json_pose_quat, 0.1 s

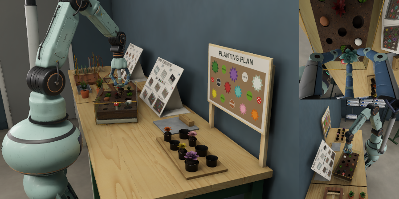R 364 291 194, 0 0 -100, 73 -69 0, 46, tips 0 -30 146, 27 16 146, -27 16 146. Base. Camera 60 -1293 626, 27 91 -32, 95 -30 -4
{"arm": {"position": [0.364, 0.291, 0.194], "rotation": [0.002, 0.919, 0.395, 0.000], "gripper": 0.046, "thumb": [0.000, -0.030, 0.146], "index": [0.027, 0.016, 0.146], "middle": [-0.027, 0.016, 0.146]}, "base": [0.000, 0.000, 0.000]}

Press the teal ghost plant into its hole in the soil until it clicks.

{"arm": {"position": [0.351, 0.334, 0.171], "rotation": [-0.002, 0.922, 0.387, 0.002], "gripper": 0.032, "thumb": [0.000, -0.015, 0.141], "index": [0.008, 0.005, 0.139], "middle": [-0.007, 0.005, 0.138]}}
